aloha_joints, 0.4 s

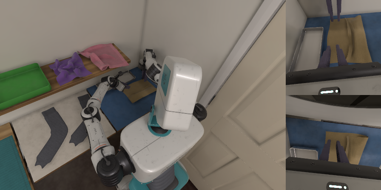R joints 101 -8 126 53 -122 -71 54, 597 -366 38, -1 0 -100, -100 -1 1, 21. L joints 77 -6 -88 41 -68 47 -49, 595 -197 43, 12 -71 -70, -99 -17 0, 21. Torso joints 293. Base. Camera -114 309 1020, 45 -44 -77, -58 -80 12
[1.344, -0.104, -1.543, 0.709, -1.183, 0.813, -0.848, 0.16, 1.768, -0.145, 2.205, 0.928, -2.122, -1.239, 0.937, 0.16, 0.293, 0.000, 0.000, 0.000]

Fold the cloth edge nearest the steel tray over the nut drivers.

[1.342, -0.106, -1.542, 0.701, -1.184, 0.803, -0.849, 0.16, 1.761, -0.138, 2.202, 0.911, -2.114, -1.237, 0.945, 0.16, 0.293, 0.000, 0.000, 0.000]
